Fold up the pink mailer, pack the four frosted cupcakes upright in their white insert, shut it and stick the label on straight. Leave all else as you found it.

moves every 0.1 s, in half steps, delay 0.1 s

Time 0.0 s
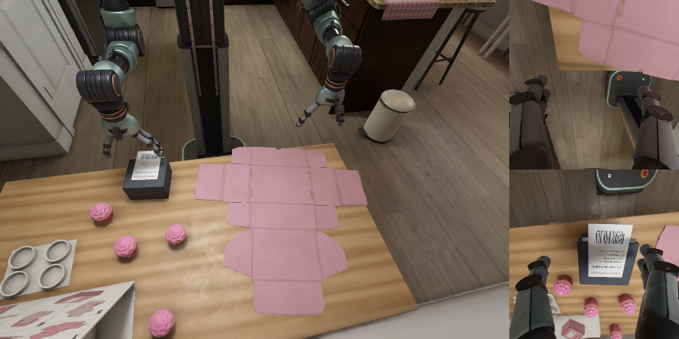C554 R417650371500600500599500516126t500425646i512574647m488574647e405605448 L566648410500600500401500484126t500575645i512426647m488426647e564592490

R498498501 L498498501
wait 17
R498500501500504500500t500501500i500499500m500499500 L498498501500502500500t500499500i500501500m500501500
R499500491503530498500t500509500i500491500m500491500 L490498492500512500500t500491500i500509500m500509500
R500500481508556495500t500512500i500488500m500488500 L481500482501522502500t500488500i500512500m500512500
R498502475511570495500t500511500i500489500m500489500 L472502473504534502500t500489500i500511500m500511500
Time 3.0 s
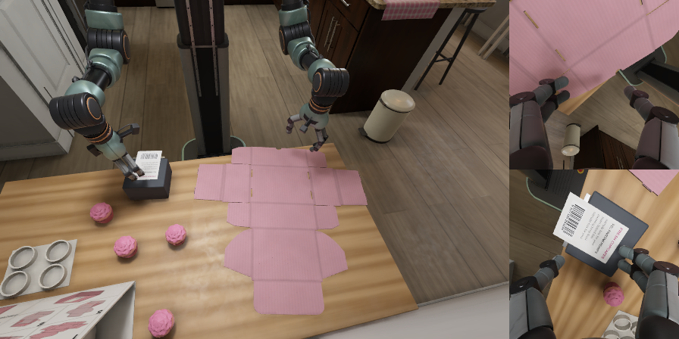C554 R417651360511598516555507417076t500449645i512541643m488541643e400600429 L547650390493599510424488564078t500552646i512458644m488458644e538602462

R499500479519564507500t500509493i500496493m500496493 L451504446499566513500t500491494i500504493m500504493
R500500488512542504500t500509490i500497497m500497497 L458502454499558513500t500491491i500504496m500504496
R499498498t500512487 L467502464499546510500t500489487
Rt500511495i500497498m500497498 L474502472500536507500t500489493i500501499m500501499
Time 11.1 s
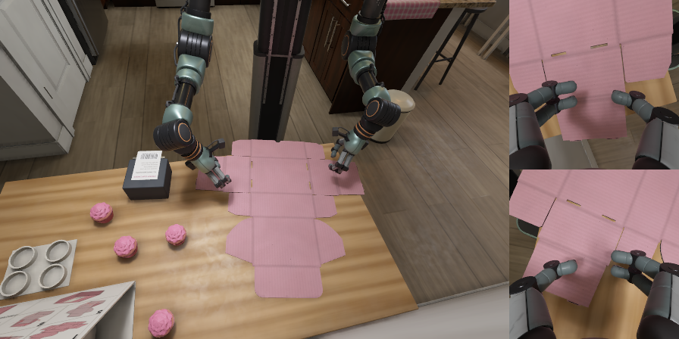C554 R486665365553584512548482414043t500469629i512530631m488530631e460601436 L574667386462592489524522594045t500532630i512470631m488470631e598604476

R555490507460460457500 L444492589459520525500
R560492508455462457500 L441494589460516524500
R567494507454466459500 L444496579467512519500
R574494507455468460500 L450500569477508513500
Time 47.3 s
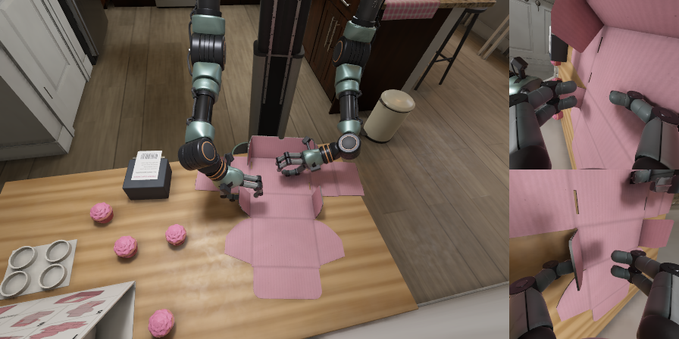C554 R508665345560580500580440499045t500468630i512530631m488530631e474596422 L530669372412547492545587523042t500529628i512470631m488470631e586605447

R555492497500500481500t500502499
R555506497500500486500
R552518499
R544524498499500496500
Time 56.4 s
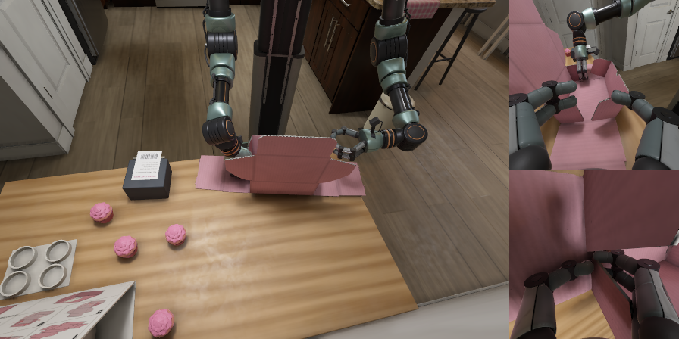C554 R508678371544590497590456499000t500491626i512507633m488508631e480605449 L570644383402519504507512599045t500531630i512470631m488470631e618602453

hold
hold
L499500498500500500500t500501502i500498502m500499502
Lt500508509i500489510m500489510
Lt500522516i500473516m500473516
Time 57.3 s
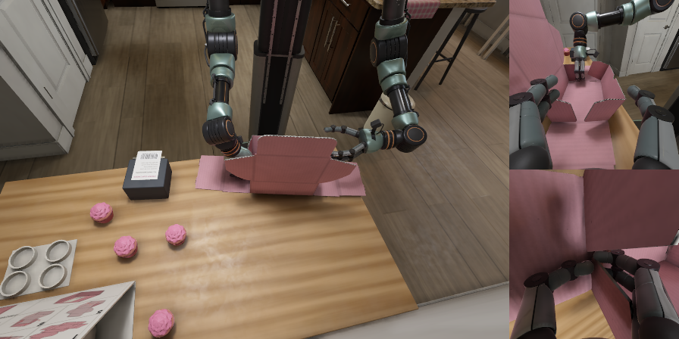C554 R508678371544590497590456499000t500491626i512507633m488508631e480605449 L570644384402517505506506600119t500569647i512433648m488433648e617602452

hold
hold
L487504492t500493500i500505500m500505500
L475508483i500505500m500505500
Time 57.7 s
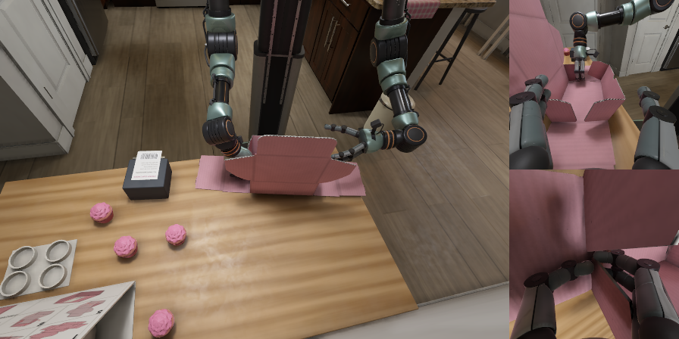C554 R508678371544590497590456499000t500491626i512507633m488508631e480605449 L570644383402517505506506600126t500574645i512426647m488426647e617602452

L467512479497500499500i500505500m500505500
L465518480t500497500i500504500m500504500
L470524486t500500501i500499500m500499500
L476524492t500494502i500505501m500505501
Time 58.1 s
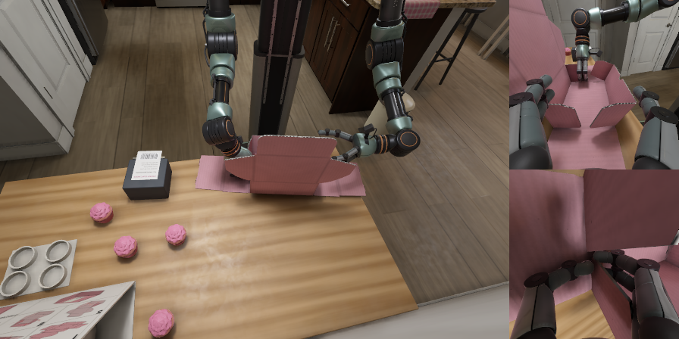C554 R508678371544590497590456499000t500491626i512507633m488508631e480605449 L564647380402517505506508600118t500567646i512432647m488433647e612603448

L482524498t500499500i500502500m500502500
L487524499t500492502i500507502m500507502
L493520497t500482502i500515502m500515502
L497514495t500499500i500502500m500502500
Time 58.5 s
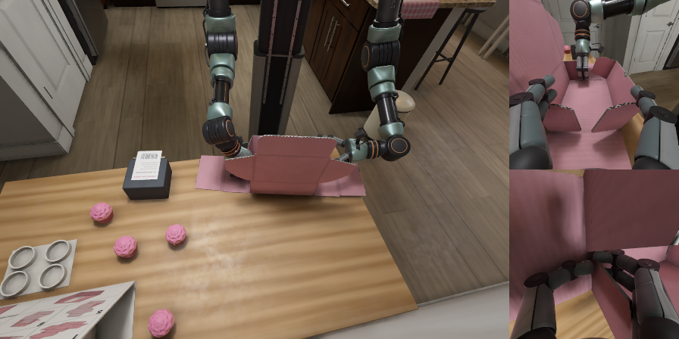C554 R508678371544590497590456499000t500491626i512507633m488508631e480605449 L560652379402517505506508600108t500562647i512437648m488437648e608603444

L498512494t500493500i500506500m500507500
L498510494t500514497i500492498m500491498
L498512494t500513496i500493498
L499512496t500514496
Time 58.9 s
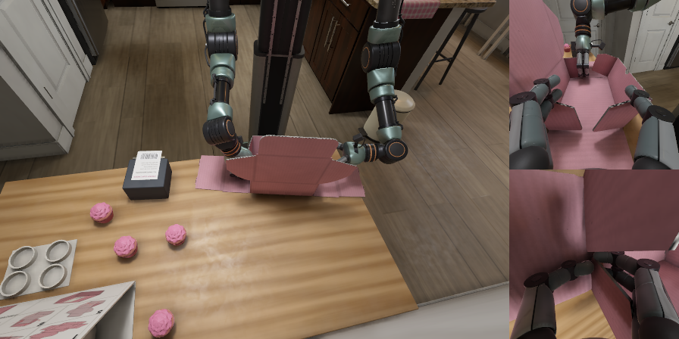C554 R508678371543590497590457499000t500491626i512507633m488508631e480605449 L560655378402517505506508600103t500560647i512441648m488441648e608603441

L499508496t500509497m500497499
hold
Lt500501499
Lt500499500m500498499
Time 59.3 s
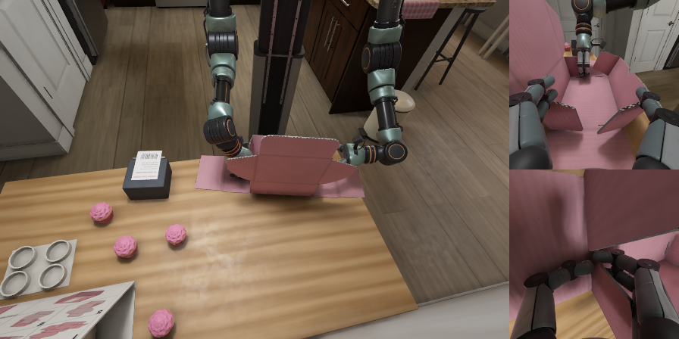C554 R508678371543590497590457499000t500491626i512507633m488508631e481605449 L560655378402517505506507600119t500572643i512436647m488437647e608602440

Lt500497501
Lt500496501
Lt500496502m500498499
Lt500495502i500501500m500499500
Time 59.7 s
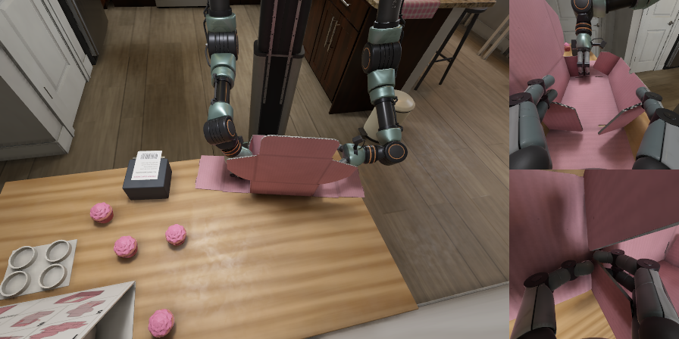C554 R508678371543590497590457499000t500491626i512507633m488508631e481605449 L560655378402517505506507600118t500571644i512436647m488436647e608602440

L499506496t500488502i500509500m500509500
L500508493498502501500t500486501i500512500m500512500
L502512492i500512500m500512500
L501514494t500492500i500512500m500512500
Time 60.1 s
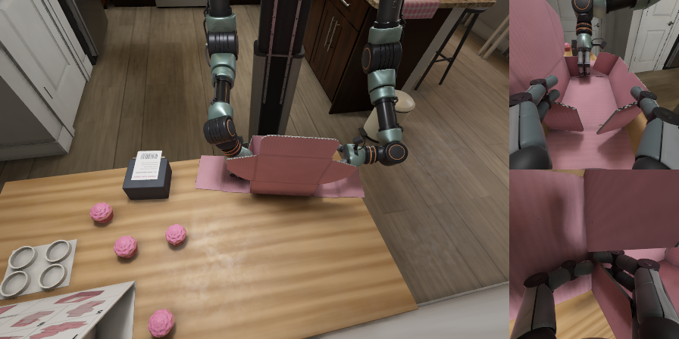C554 R508678371543590497590457499000t500491626i512507633m488508631e481605449 L560655377402517506507507600102t500561645i512442647m488442646e607602439

L501514497t500495500i500512500m500513500
L499516498499500498500t500495500i500505500
L499518498499500498500t500494500i500505500m500506500
L498518501499500498500t500492500i500503500m500506500
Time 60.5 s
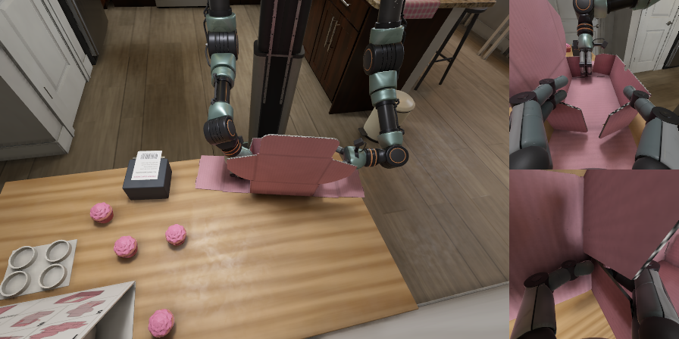C554 R508678371543590497590457499000t500491626i512507633m488508631e481605449 L560656376402517506508508599081t500552645i512455647m488452646e607601436

L499520503t500499501i500505500m500506501
L499522503501500497500t500489500i500514499m500515500
L499522503502500499500t500478497i500521497m500524498
L499524503502500499500t500475495i500519497m500524497
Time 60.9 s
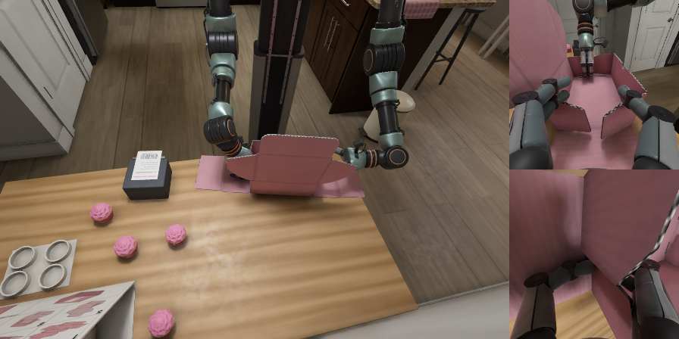C554 R508678371543590496590457499000t500491626i512507633m488508631e481605449 L560656374402517506508512599062t500539646i512464646m488458646e607600434

L501524504t500486497i500506499m500515499
L502526506506502498500t500501500i500495501m500507500
L502526506508502497500t500511502i500490502m500502500
L502526506508500497500t500513503i500490502m500500501
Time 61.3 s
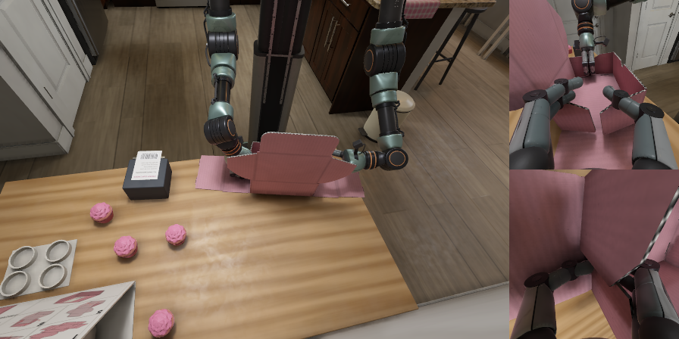C554 R508678371542590496591458500000t500491626i512507633m488508631e481605449 L560657374402516506509517598037t500522642i512473645m488464646e607600432

Lt500513502i500492501m500499500
Lt500514502i500493500m500498500
Lt500514502i500495500m500498500
Lt500514502i500496500m500497501
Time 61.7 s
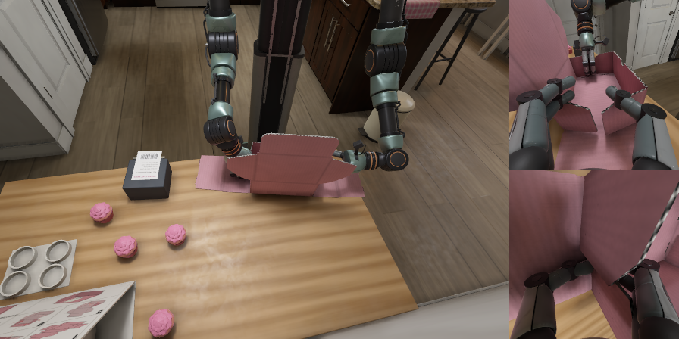C554 R508678371543590497590457499000t500491626i512507633m488508631e481605449 L560657373402517506509518598045t500526643i512464646m488463646e607600431

hold
Lt500513502i500498500m500497501
Ri500486490m500485492 Lt500513502
Rt500506497i500493495m500493496 Lt500513502m500497500
Rt500499500i500500501m500499500 Li500499500
Rt500498500i500502500m500501500
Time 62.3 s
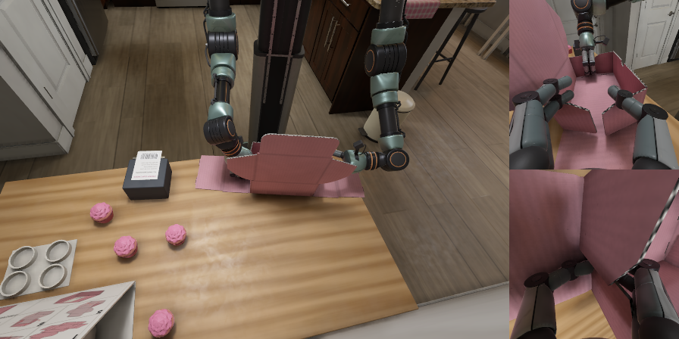C554 R508678371543590497590457499000t500491626i512508633m488508631e481605449 L560657373402517506509517598051t500529644i512460646m488462646e607600431

Rt500497501i500503500m500502500 Lt500513501
Rt500495501i500504499m500504500
Rt500489503i500511498m500509499
Rt500477505i500516498m500515499
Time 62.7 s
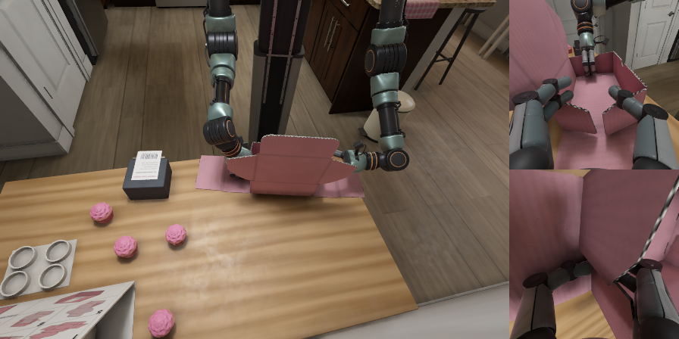C554 R508678371544590498590456499003t500491625i512510633m488511631e480605448 L560657373402517506509517598053t500530644i512460646m488461646e607600431

Rt500470506i500516498m500522498
Rt500467506i500513499m500516499
Rt500468505i500507499m500507500
Rt500471505m500500501
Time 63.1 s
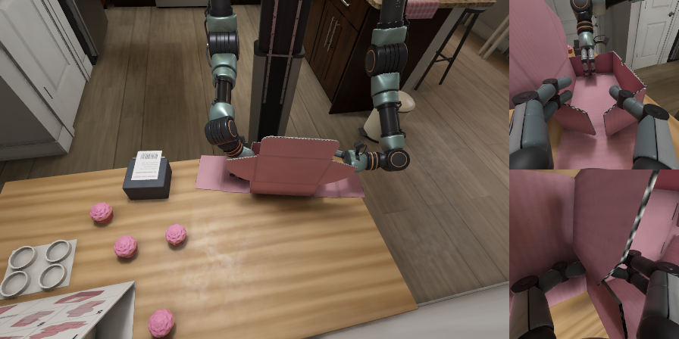C554 R510677371544590498590456499033t500479624i512527631m488530630e481605448 L561657373402517506509517598054t500531644i512460646m488459646e607599431

Rt500474505
Rt500477504
Rt500477505m500499500
Rt500477505
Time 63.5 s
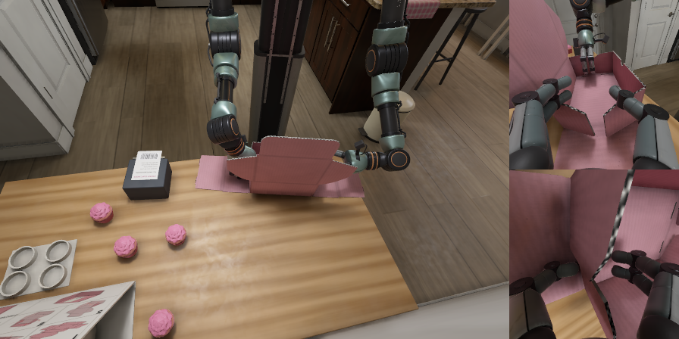C554 R510676371543590498590457498042t500471624i512530631m488531631e482605448 L561657373402517506509516598055t500531644i512460646m488459646e607599431

hold
R481532508t500477505
R477526508t500478505
R475520509
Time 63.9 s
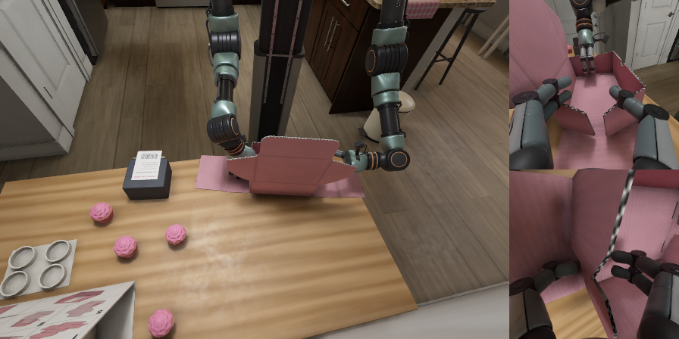C554 R509676371542591498591458498046t500467626i512530631m488530631e482605449 L561657373402517506509516598055t500531644i512460646m488459646e607600431

R477512508t500482504
R480504506t500486504 L496528512
R483496504t500492503
R486484500t500497502
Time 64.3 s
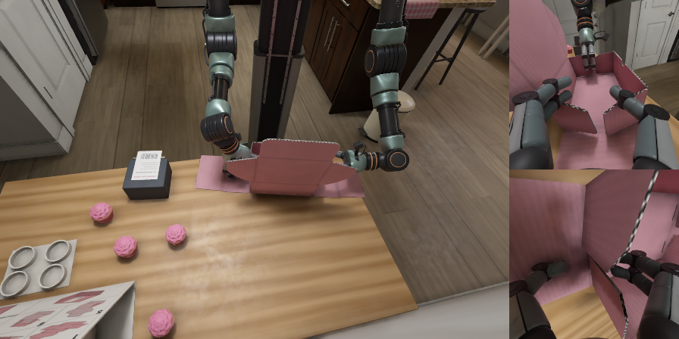C554 R505675372544590499590456498059t500454631i512530631m488530631e479605450 L560657373402517506509517598055t500532644i512460646m488459646e607600431

R484472498t500502502
R484458498t500512499
R484448498t500515498
R487444499t500513498
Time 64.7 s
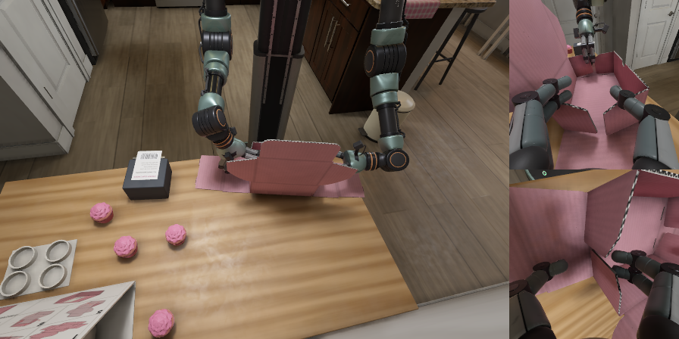C554 R502667372545589499589455498054t500459632i512530631m488530631e476606451 L560657373402517506509517598056t500532644i512460646m488459646e607600431

R489444498
R492452498t500503499
R496462498
R499476498
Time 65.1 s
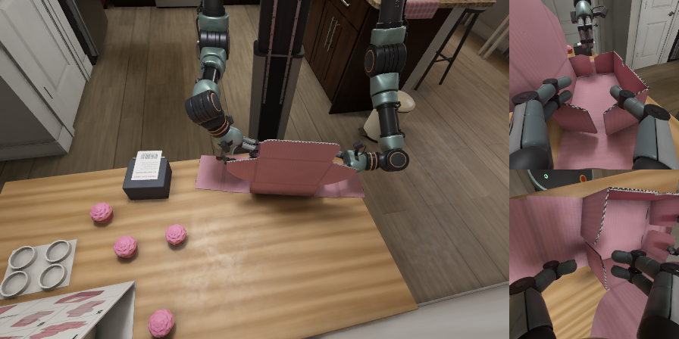C554 R500655372545589499589455498044t500469629i512530631m488530631e474606452 L560657373402517506509517598056t500532644i512460646m488459646e607600431

R499490498
hold
hold
R501502497
hold
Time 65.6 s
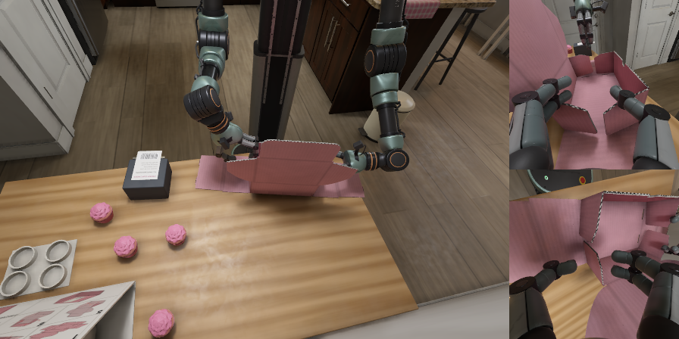C554 R500654372546589499589454498044t500469629i512530631m488530631e473606452 L560657373402517506509517598056t500532644i512460646m488459646e607600431

hold
R501502494
hold
hold
hold
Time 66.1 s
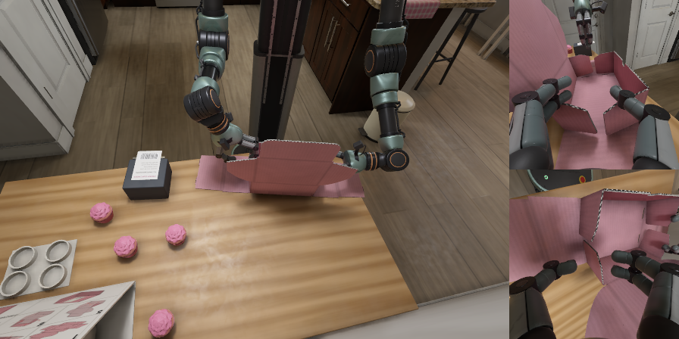C554 R500654372546589499589454498044t500469629i512530631m488530631e473606451 L560657373402517506509517598056t500532644i512460646m488459646e607600431

L500528519511500498500
L501530521515500497500
L501530523518500498500
L501530523518500498500
hold
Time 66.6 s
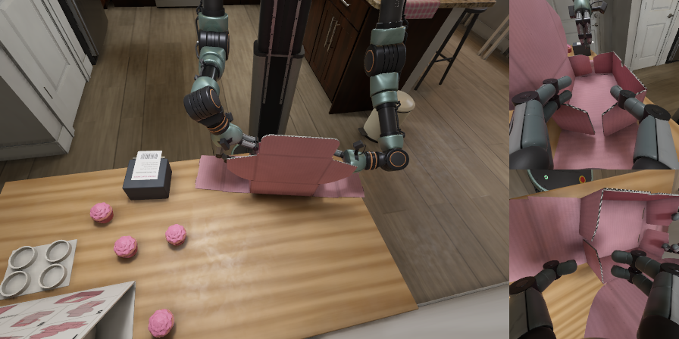C554 R500654372546589499589454498044t500469629i512530631m488530631e473606451 L560657374402517507509513599056t500533644i512460646m488460646e607600433

hold
hold
hold
R492500503
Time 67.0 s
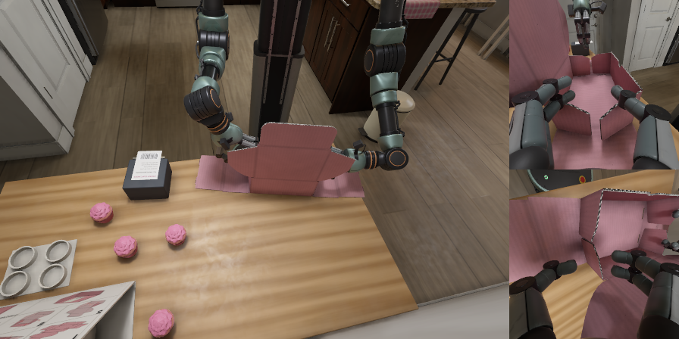C554 R500654372546589499589454498044t500469629i512530631m488530631e474606451 L560657375402517507509511599055t500534644i512460646m488464646e607600433

R483498507
R472498511
R464498519
R464500529499500496500
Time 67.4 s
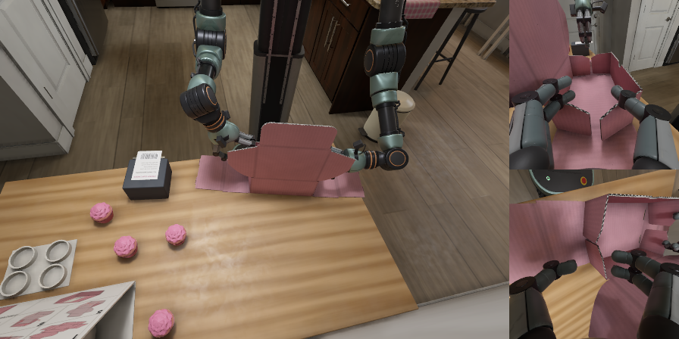C554 R497653374545589499589455498044t500469629i512530631m488530631e470606453 L560657375402517507509511599055t500534644i512460646m488464646e607600433

R473504535500500486500 L500530512509498499500
R498514533500500464500
R523524521499500448500
R536526508498502446500
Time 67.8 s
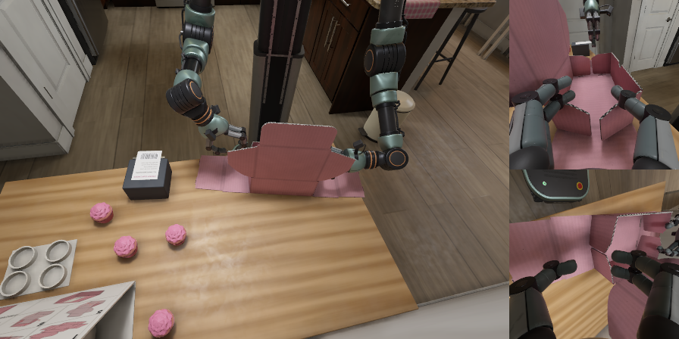C554 R492654381557582499582443498044t500469629i512530631m488530631e458604461 L560657375402517507509511599055t500534644i512460646m488464646e607600433

R543524500499502451500
R544522498500500460500
R544520495500500467500
R548510490497494481500
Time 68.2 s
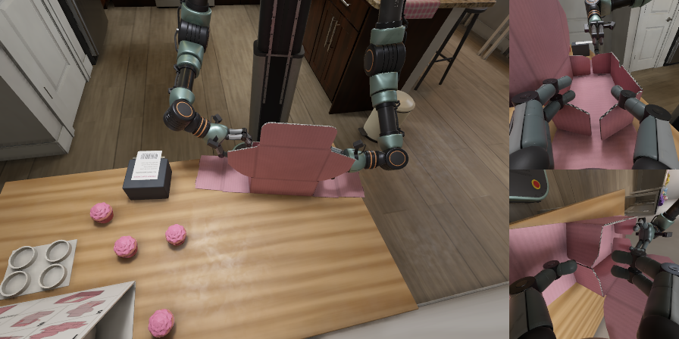C554 R501659383582557498557418499044t500469629i512530631m488530631e457604460 L560657375402517507509511599055t500534644i512460646m488464646e607600433

R554504488493488490500
R561500491495490496500
R560502501498494497500
R556500513499496498500
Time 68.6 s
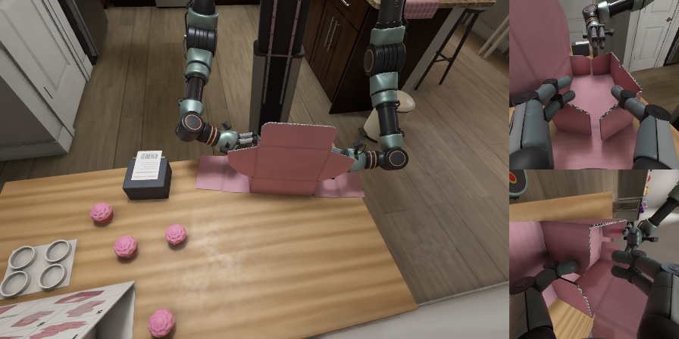C554 R514659382588548501547412505044t500469629i512530631m488530631e467606455 L560657375402517507509511599055t500534644i512460646m488464646e607600433

R550502525497496499500
R540502531
R530502535500496500500
R521502532500496500500
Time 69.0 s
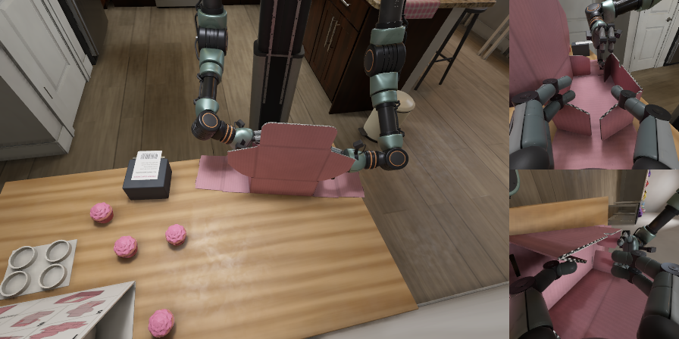C554 R523660387588547502547412508044t500469629i512530631m488530631e472606460 L560657375402517507509511599055t500534644i512460646m488464646e607600433

R511502524
R503502505
R499502491t500501501
R491502475503502501500 L500530512
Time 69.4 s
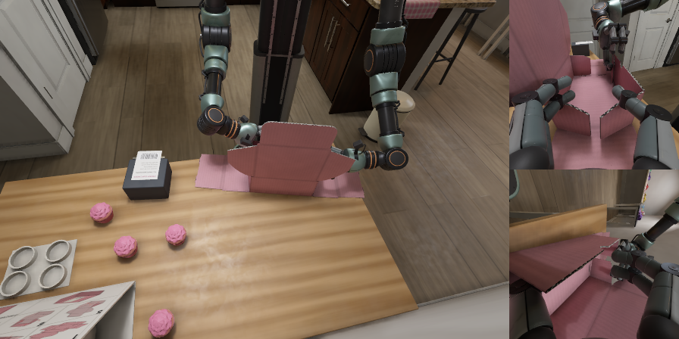C554 R526660391588547503547412509044t500469629i512530631m488530631e475606464 L560657375402517507509510599056t500535644i512460646m488464646e607600433

R480502463503504501500
R471500459
R460500461503504501500
R454500470503504501500
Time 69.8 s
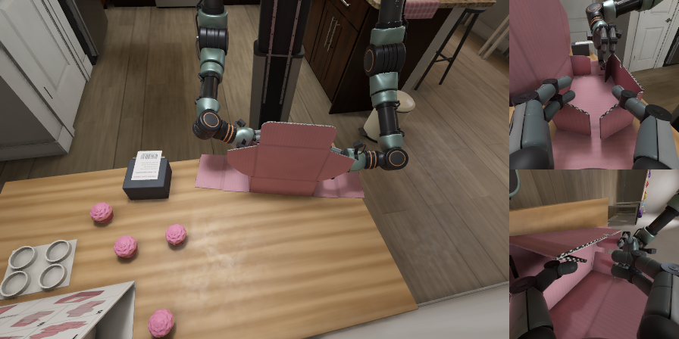C554 R521659384588547503547412507043t500469630i512530631m488530631e470606457 L560657375402517507509511599056t500535644i512460646m488464646e607600433

R448502479503504501500
R449502488501504502500t500499500
R453502495501504502500
R461502492499504503500
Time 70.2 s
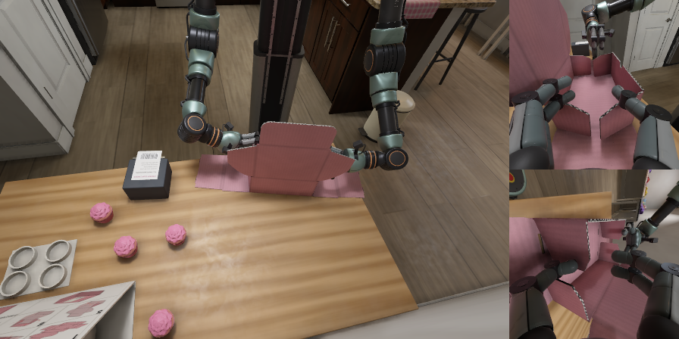C554 R512660381588548501548412505043t500469630i512530631m488530631e464605455 L560657375402517507509511599056t500535644i512460646m488464646e607600433

R472504483497508499500
R485506467494512499500
R495508456492516498500
R502508451489518498500
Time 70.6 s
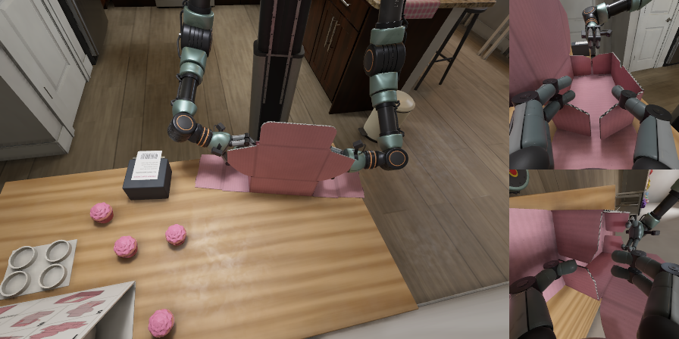C554 R505660376588548493548412504044t500469630i512530631m488530631e459604454 L560657375402517507509511599056t500535644i512460646m488464646e607600433

R506508458489516498500
R522506476492512496500
R537506495495510496500
R547506503493510497500
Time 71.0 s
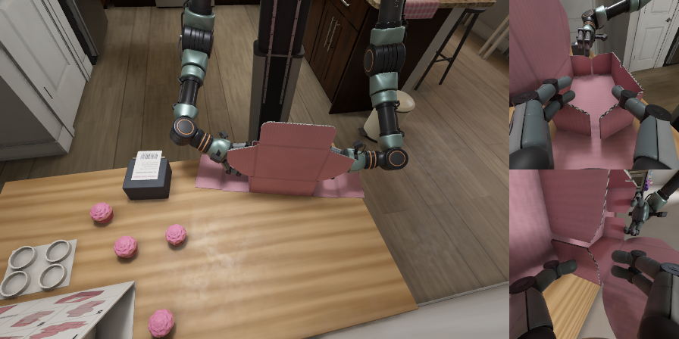C554 R507661370588545482546411505044t500469630i512530631m488530631e461605453 L560657375402517507509511599056t500535644i512460646m488464646e607600433

R551506498490512499500
R553508489487512499500
R549508480487512499500t500501500
R540510474490512499500
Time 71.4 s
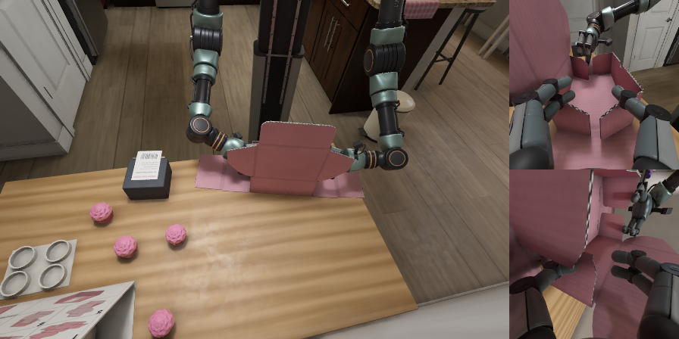C554 R518663368586541470545411509044t500468630i512530631m488530631e471606458 L560657375402517507509511599056t500535644i512460646m488464646e607600433

R532508469490512499500
R526506464490512499500
R519508464488512500500
R514508470490510499500t500500499
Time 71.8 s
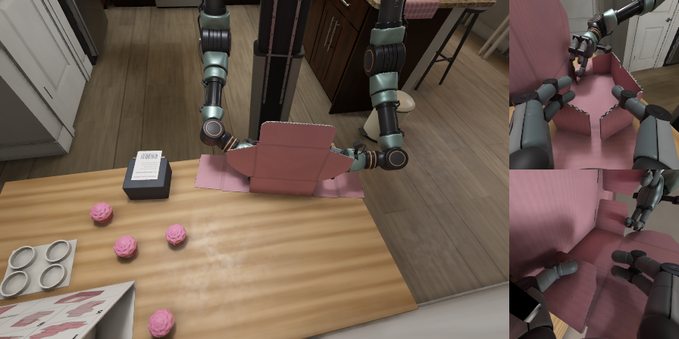C554 R525664362583538460546412511043t500469630i512530631m488530631e476606456 L560657375402517507509511599056t500535644i512460646m488464646e607600433

R512510475492508498500
R508508487493504497500t500499500
R504504499495498496500
R495502515499492496500
